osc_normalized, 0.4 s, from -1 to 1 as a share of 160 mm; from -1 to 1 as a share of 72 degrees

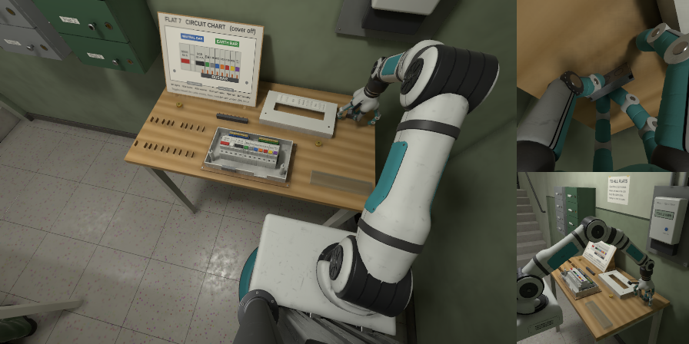R 718 -64 24, 13 0 -99, 99 -1 13, 11, tips 0 -10 147, 62 -20 146, 8 12 146, -9 12 146, -62 -20 146. Base. Camera 4 201 760, 43 10 -90, 23 -97 0

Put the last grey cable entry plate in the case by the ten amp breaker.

[-0.005, 0.000, 0.067, 0.000, 0.000, 0.000, 1.00, 0.000, 0.000, 0.000, 0.000, 0.000, 0.000, -0.004, -0.006, 0.002, 0.000, -0.007, 0.000, 0.000, 0.000, 0.000, 0.000, 0.000, 0.000]
